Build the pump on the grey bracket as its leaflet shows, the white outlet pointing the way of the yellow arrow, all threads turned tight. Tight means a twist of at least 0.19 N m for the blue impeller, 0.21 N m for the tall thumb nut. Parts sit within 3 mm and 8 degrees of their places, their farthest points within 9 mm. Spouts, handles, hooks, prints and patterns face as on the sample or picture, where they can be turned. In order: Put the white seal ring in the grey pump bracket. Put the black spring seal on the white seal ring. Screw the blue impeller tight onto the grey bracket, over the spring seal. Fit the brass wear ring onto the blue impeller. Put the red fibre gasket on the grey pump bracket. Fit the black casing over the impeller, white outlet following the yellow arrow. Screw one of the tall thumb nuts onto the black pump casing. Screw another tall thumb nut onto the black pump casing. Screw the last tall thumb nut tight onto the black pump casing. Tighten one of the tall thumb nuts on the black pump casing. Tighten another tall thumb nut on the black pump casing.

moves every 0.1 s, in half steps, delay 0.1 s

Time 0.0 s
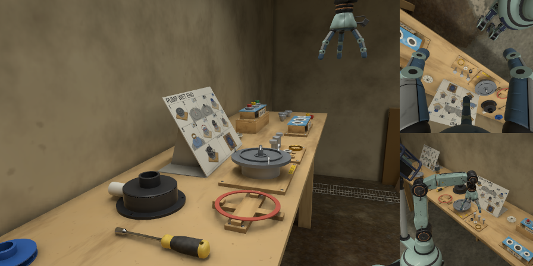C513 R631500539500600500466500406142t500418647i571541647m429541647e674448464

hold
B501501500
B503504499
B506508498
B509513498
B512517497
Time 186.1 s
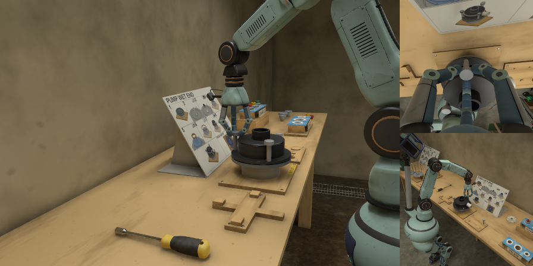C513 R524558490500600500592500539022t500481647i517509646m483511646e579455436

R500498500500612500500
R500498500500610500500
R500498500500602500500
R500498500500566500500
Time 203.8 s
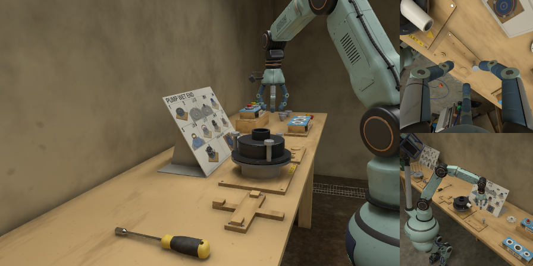C513 R568547540500600499513501599055t500465647i530518647m469518647e586462458

R539562543501420498500
R522576526501426498500
R509566510502448501500
R504546501502474501500
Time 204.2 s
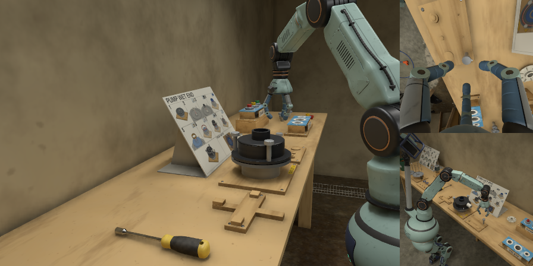C513 R577559550500600500455500589055t500465647i530518647m469518647e588468469

R500522500500490500500
R498506499
hold
hold
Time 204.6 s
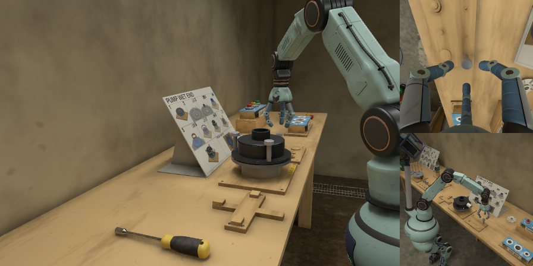C513 R578565551500600500444500583055t500465647i530518647m469518647e588470471

R500500500
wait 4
R500502500
hold
hold
hold
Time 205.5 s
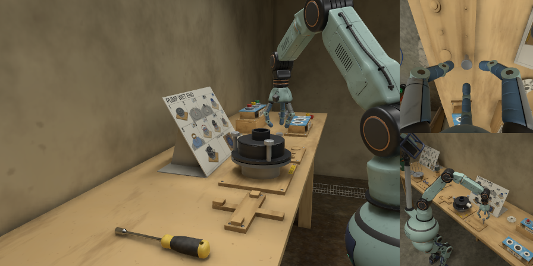C513 R578566551500600500444500583055t500465647i530518647m469518647e587470471

R499514502t500513500i489493500m510494500
R499528502
R499538502t500513500i489493500m511494500
R499536502503500499500m505497500
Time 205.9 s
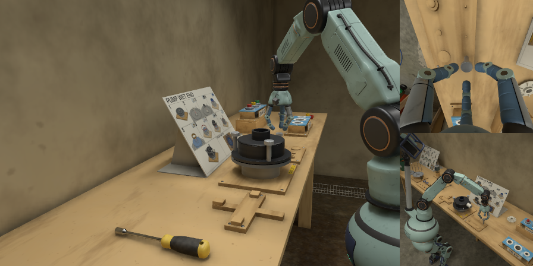C513 R578569551500600499444500583038t500474647i524514647m476514647e587471472

R498530499i496498500m505497500
R499522497t500504498i496497498m504497498
R500512500t500501500i498499500m502498500
Rt500501500m502499500
